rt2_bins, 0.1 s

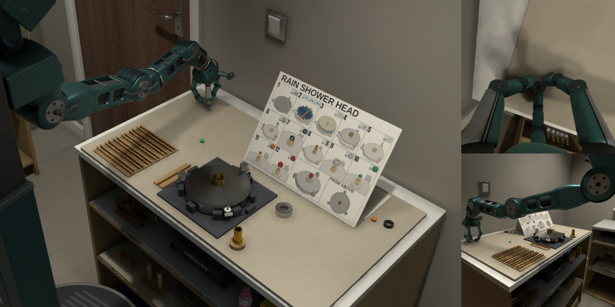R 756 -25 28, 7 -1 -100, -96 26 -7, 19, tips 0 -16 152, 15 9 152, -17 10 152. Base. Camera -702 -1066 1171, 67 43 -61, 56 -83 3

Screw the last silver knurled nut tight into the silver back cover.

0 128 128 134 128 128 128 249 128 128 128 128 128 128 128 128 128 128 128 128
